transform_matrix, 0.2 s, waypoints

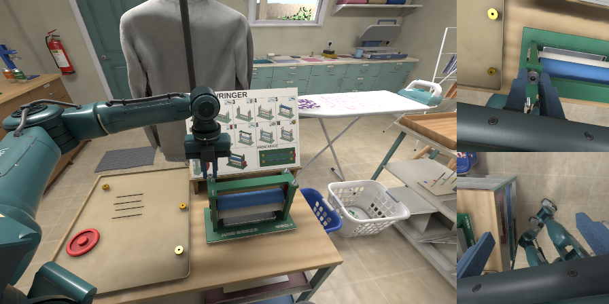R 337 -300 355, 0 0 -100, -69 -72 0, 110. L 447 220 216, 0 0 -100, 45 -89 0, 17. Base. Head 21 36. Camera 111 32 575, 75 29 -59, 36 -93 0
right matrix: 0.721 -0.693 -0.001 0.337 -0.693 -0.721 0.000 -0.300 0.000 0.001 -1.000 0.355; gripper: 0.110
left matrix: 0.893 0.451 -0.002 0.447 0.451 -0.893 0.000 0.220 -0.001 -0.001 -1.000 0.216; gripper: 0.017
base: 0.000 0.000 0.000
head: 0.373 0.637

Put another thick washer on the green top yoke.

right matrix: 0.721 -0.693 -0.001 0.336 -0.693 -0.721 0.000 -0.300 0.000 0.001 -1.000 0.355
left matrix: 0.893 0.450 -0.002 0.446 0.450 -0.893 0.000 0.219 -0.001 -0.001 -1.000 0.211; gripper: 0.000
